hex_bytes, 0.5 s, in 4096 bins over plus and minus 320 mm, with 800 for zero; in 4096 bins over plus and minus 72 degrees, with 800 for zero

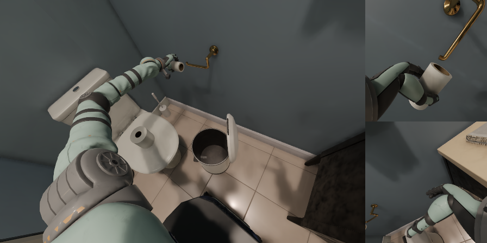R 281 241 98, -57 34 74, 80 44 41, 81, tips 13 -10 103, 18 89 104, 3 90 105. L -174 406 659, 9 88 47, -53 44 -73, 45, tips 13 -12 104, 18 -69 105, 4 -70 105. Camera 1099, -25 81 53, 96 29 0

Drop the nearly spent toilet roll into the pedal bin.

7FF8017FD800800800000800800800800800800800800800A139D980981B848807A18800800800800800800800800800
